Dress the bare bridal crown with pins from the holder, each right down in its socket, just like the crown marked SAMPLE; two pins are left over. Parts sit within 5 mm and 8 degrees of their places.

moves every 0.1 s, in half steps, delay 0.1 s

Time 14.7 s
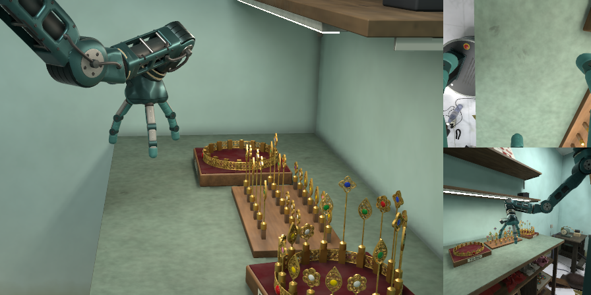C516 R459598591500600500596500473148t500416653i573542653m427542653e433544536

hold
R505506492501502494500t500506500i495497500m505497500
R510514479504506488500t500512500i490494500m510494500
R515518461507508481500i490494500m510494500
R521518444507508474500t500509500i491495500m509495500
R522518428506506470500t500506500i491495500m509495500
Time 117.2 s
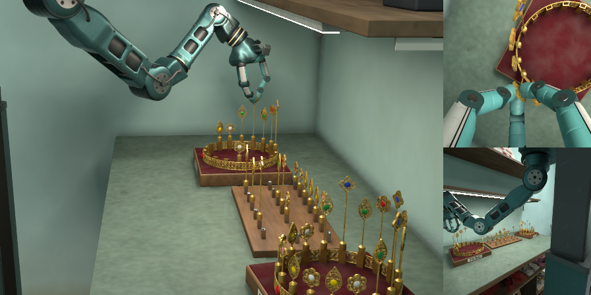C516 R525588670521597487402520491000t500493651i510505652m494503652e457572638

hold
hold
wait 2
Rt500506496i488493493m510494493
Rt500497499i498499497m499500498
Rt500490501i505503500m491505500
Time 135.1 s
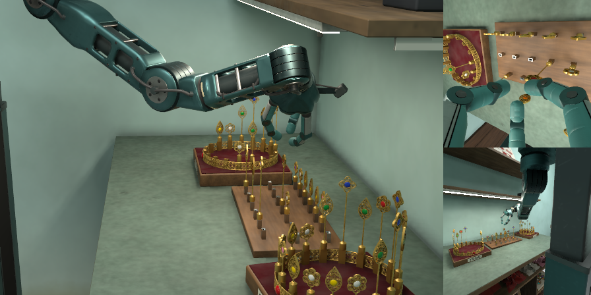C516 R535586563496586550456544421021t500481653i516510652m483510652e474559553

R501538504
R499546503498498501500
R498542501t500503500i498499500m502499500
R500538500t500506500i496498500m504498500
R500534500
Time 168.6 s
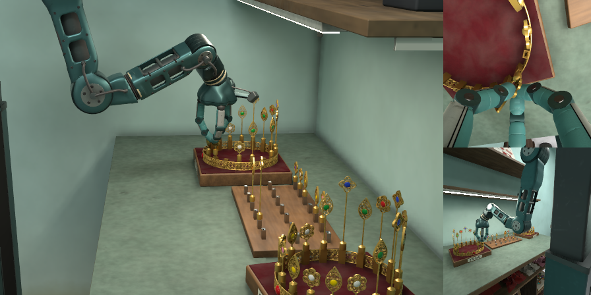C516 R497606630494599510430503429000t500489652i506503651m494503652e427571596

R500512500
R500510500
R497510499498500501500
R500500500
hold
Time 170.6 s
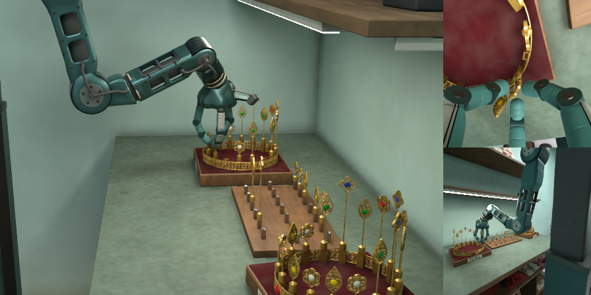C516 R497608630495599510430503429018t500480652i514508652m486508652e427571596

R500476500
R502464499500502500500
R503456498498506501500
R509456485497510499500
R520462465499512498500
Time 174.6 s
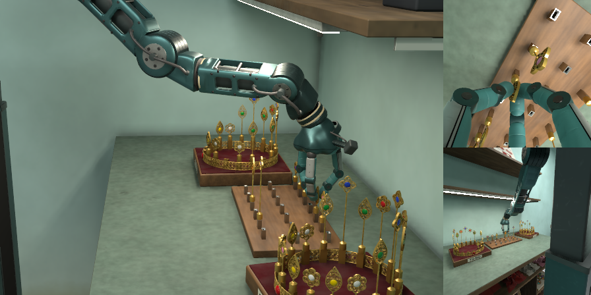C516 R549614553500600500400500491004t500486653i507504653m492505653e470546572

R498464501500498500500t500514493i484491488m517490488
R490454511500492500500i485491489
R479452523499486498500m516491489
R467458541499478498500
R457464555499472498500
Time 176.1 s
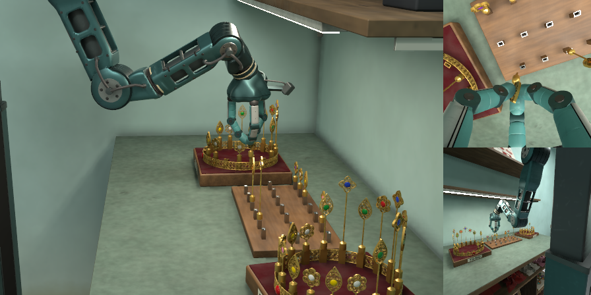C516 R515597598504600502431504427000t500489652i506504651m494503652e441567589

R459512587501468502500
R467514581501470502500
R480512568501476502500
R489510553501482502500
R495506529
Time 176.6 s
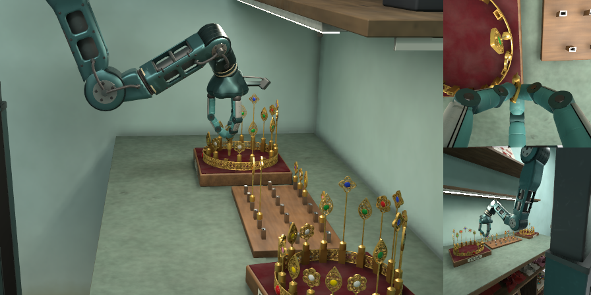C516 R505600621502600502455503411000t500489652i506504651m494503652e436568595

hold
hold
R499500498
hold
R498504501501500502500
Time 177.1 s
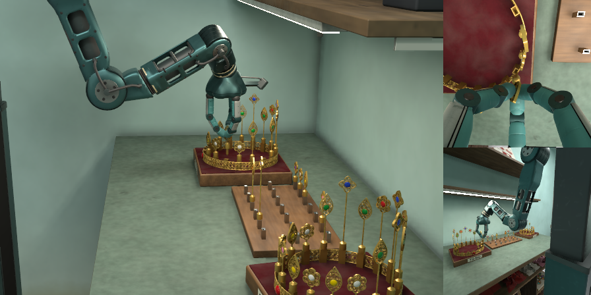C516 R504601624501600503459503409000t500489652i506504651m494503652e436568596

R498508504499500503500
R499510503
R500510500
R499512498
R499512498
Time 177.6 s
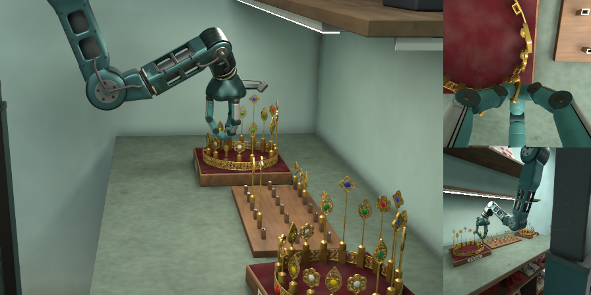C516 R504603625500600503458502409000t500489652i506504651m494503652e436568596

R500512500
R500512500
R500512500
R500512500
R500510500
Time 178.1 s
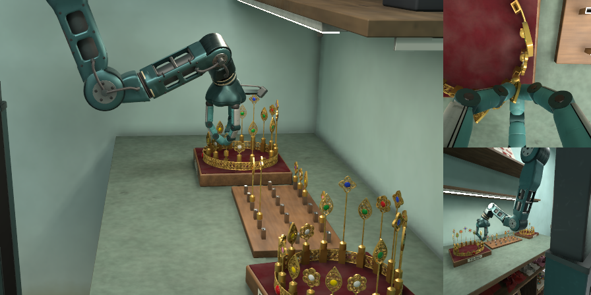C516 R504606625500600503459502409000t500489652i506504651m494503652e435569596

R500510500
R500510500
hold
R499504498
hold
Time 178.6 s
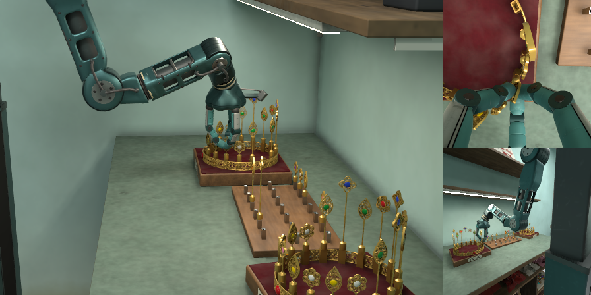C516 R504608625500600503458503409000t500489652i506504651m494503652e434569596

R500500500
hold
hold
hold
hold
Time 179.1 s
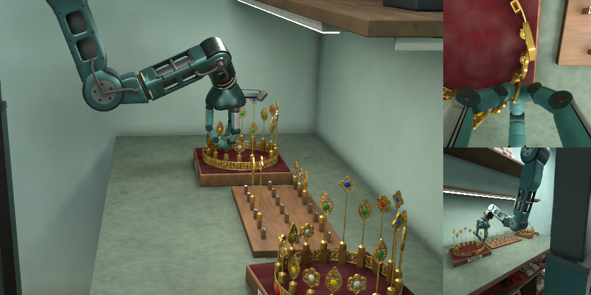C516 R504608625500600503458503409000t500489652i506504651m494503652e434569596

hold
Rt500512494i486492491m515491490
Rt500506497i493496496m507496496
Rt500499500i500500501m500500501
Ri501500500m499500500
Rt500499500i501501500m499501500
Rt500499500i502501499m498501499
Rt500497499i503502499m497502499
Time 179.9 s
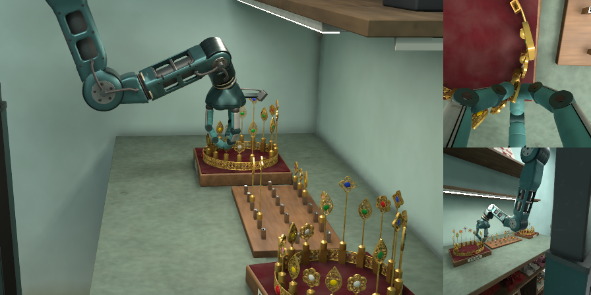C516 R504608625500600503458503409004t500486653i508505652m493504652e434569596

Rt500493500i507504500m491505500
Rt500493500i507504501
Rt500497501
Rt500501500
R500488500m499500500
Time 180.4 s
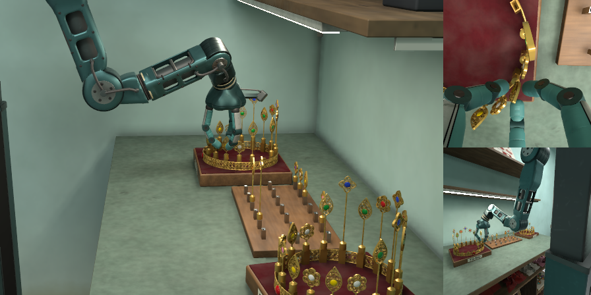C516 R504608625500600503458502409020t500480653i515509652m484509652e434569596

R500470500
R502454499
R501448497499502498500
R509452480498504497500
R523458454497504495500
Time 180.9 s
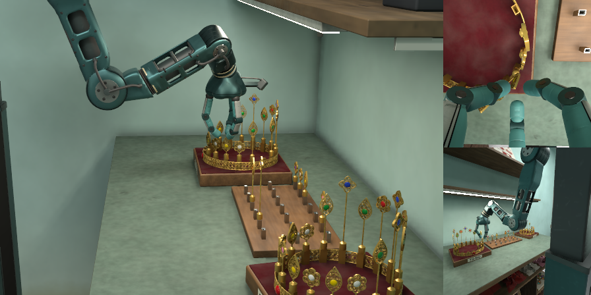C516 R504600624501600502458503409020t500482652i515509652m484509652e436568596

R536466431496504493500
R547476414495504492500
R555488405492504491500
R556494403491504489500
R557500405490504488500
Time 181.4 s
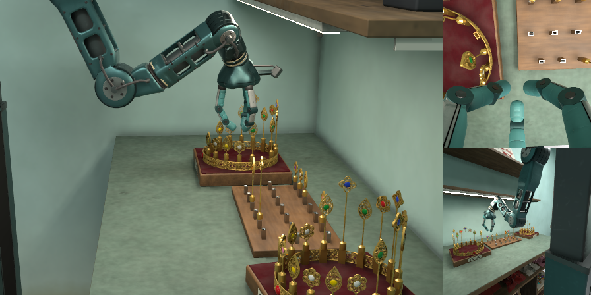C516 R514592606508600498455502411020t500482652i515509652m484509652e444566591

R559504407490504488500
R560508408490502488500
R561510407490502488500
R559514407488502489500
R559516407489502490500
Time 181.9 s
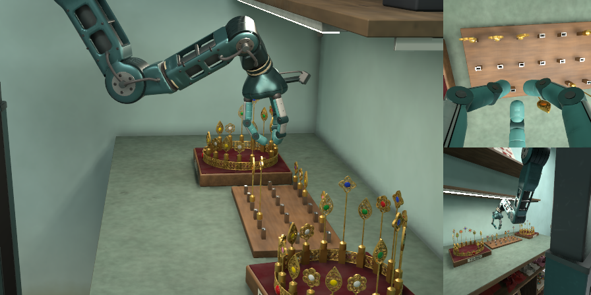C516 R531593580518598489452499412020t500482652i515509652m484509652e452561583

R557520408490500492500
R557522408488498493500
R552522408490498495500
R546522410492498495500
R537522421492498495500
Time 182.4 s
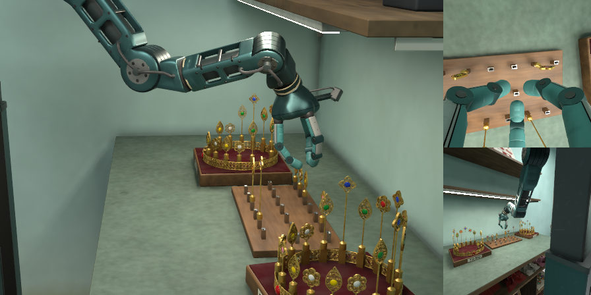C516 R546599554524595480452493412020t500482652i515509652m484509652e462552573

R524518439495498496500
R512510464496498498500
hold
R500500500
hold
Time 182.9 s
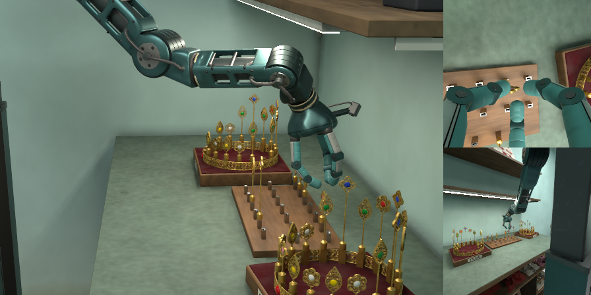C516 R552602540527593476453491412020t500482652i515509652m484509652e468545566

hold
hold
R498520501
R499540503502500499500t500503500i498499500m502499500
R499544503t500505500i496497500m504498500
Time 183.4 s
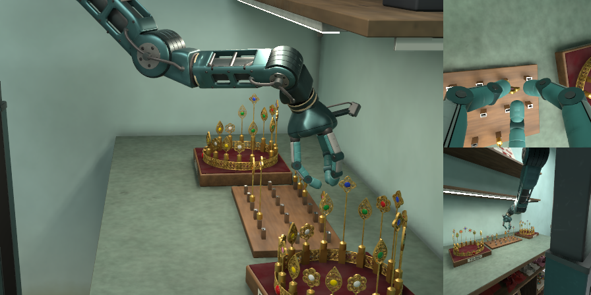C516 R552605541527593476454491412020t500482652i515509652m484509652e468544566

R500532500t500505500
R500518500t500505500i495497500m504498500
Rt500505500i495497500m504498500
Rt500505500i495497500m504498500
Rt500505500i495497500m504498500
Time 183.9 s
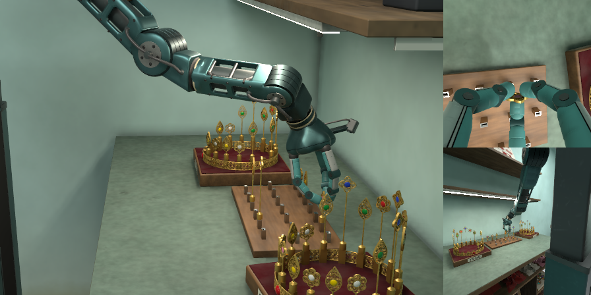C516 R552611541527593477453492412008t500488652i510506653m488507652e469544565

Rt500501500i495497500m500500499
Rt500504498i493496496m507496496
Rt500509494i488493491m514492491
R500498500t500513492i484491487m518490489
R500480500
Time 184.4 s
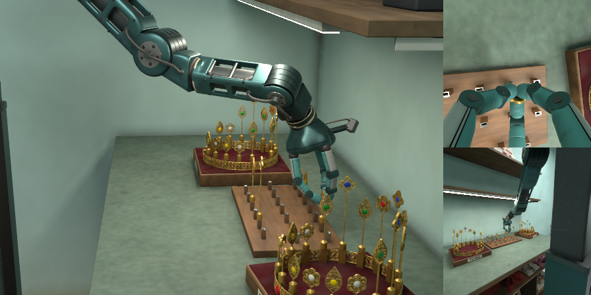C516 R552611541527593477453492412002t500492652i506504653m489506652e469544565

R499462503i485491489
R492452517499502498500t500511494i485491490
R480448535499502496500
R467448555499500496500
R459450572499500496500
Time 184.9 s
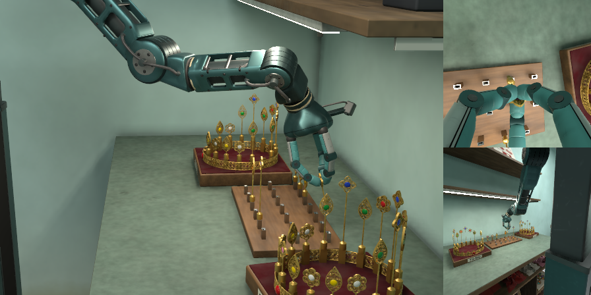C516 R550601544529593476453492412000t500493651i506503652m490506652e465549569

R452454584502502496500
R449458590
R451464594503500501500
R451468594504500502500
R451472597506500506500
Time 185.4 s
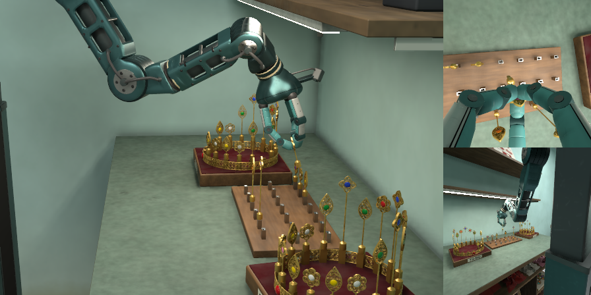C516 R536589569531592477452495412000t500493651i506503652m490506652e451562582

R452474598504498507500
R452476598504498507500
R452480598505500508500
R452486598505500511500
R453490600503498512500
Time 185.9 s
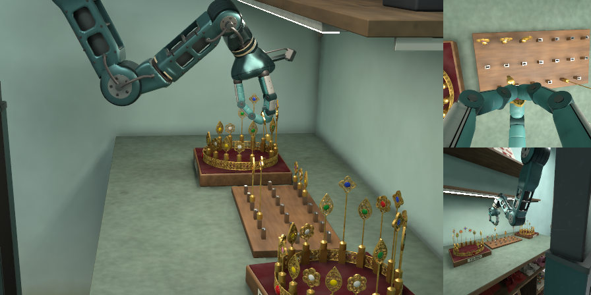C516 R523582596525595481453496412000t500493651i506503652m490506652e446565592

R454496602502498511500
R454502602502500511500
R454510602502500511500
R456518601499498510500
R454530594498498511500
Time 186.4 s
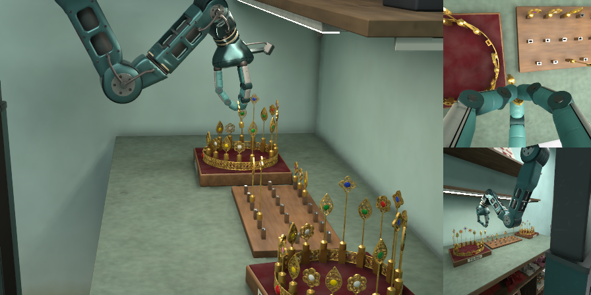C516 R510583623516597483454492412000t500493651i506503652m490506652e442565603

R451540587496498512500
R448546574494498513500
R448546560492498513500
R452540541492498513500
R461532525492498510500
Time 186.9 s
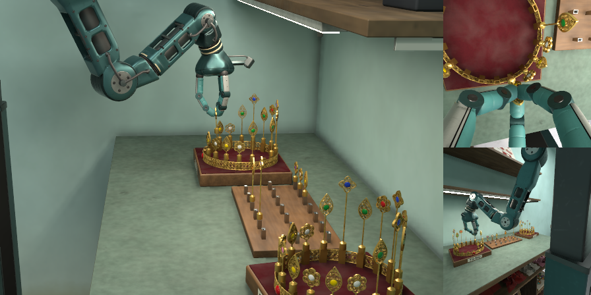C516 R498593642506597477457482412000t500493651i506503652m490506652e438566609

R478518510
hold
R500500500
R502500499501500502500
hold
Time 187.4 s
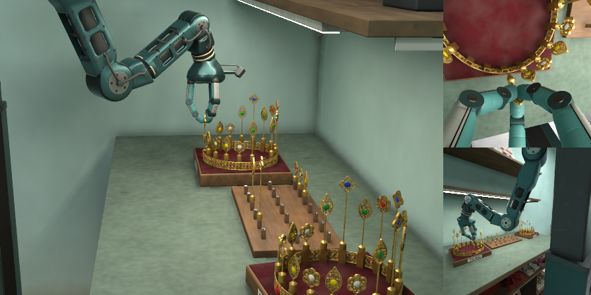C516 R492597645502597474458477412000t500493651i506503652m490506652e436567610

hold
hold
R499504503503500498500
R499508503506500498500
R498510501
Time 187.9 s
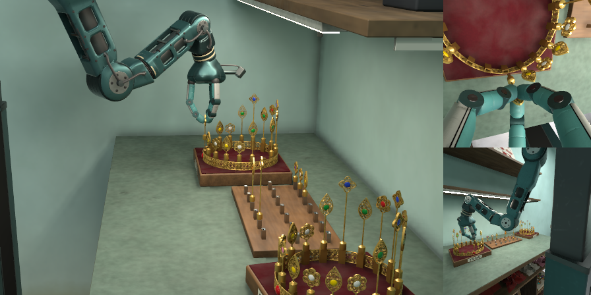C516 R492598645502597475458478412000t500493651i506503652m490506652e436567609

R500510500
R500512500
R500512500
R500512500
R500512500
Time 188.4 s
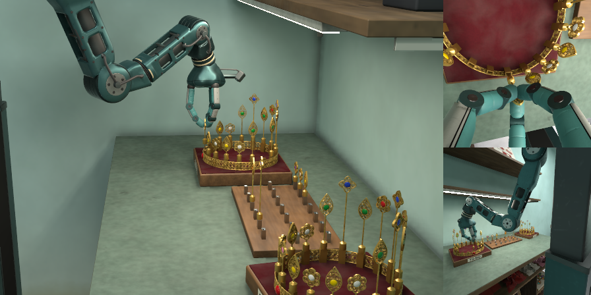C516 R492601646502597477458480411000t500493651i506503652m490506652e434567608

R500512500
R500510500
R500510500
R500512500
R500512500
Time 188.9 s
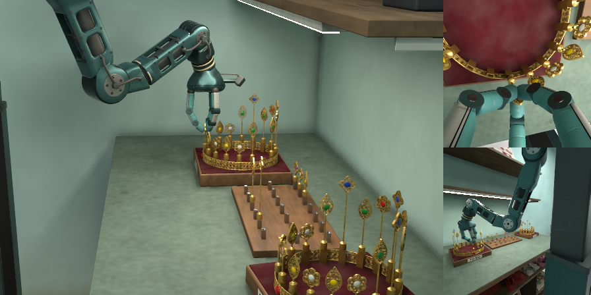C516 R492604646502597477458480411000t500493651i506503652m490506652e433568608

hold
R499504498
R500500500
hold
hold
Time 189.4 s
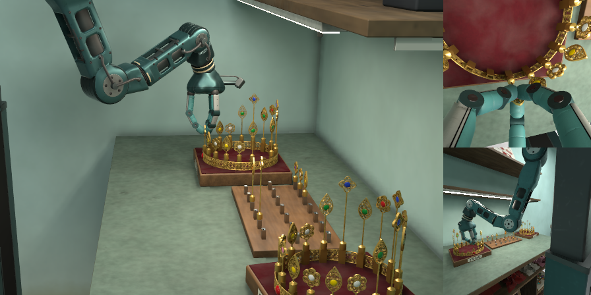C516 R492605646502597477458480411000t500493651i506503652m490506652e433568608

hold
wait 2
Rt500509495i487492491m515491491
Rt500502498i495497496m507496496
Rt500492501i506503500m498501500
Rt500489501i510506501m494504501
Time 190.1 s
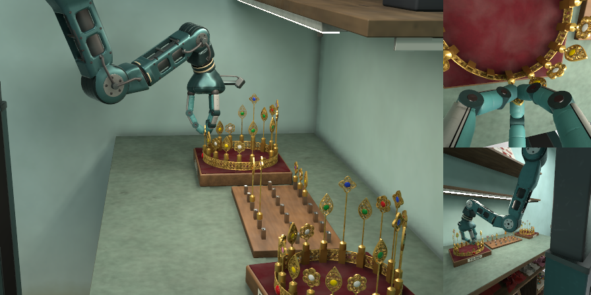C516 R492605646502597477458480411002t500491651i507504651m490506652e433568608

Rt500490501i511506501m493504500
Rt500494501m494503501
Ri503502500m498501500
hold
R500492500
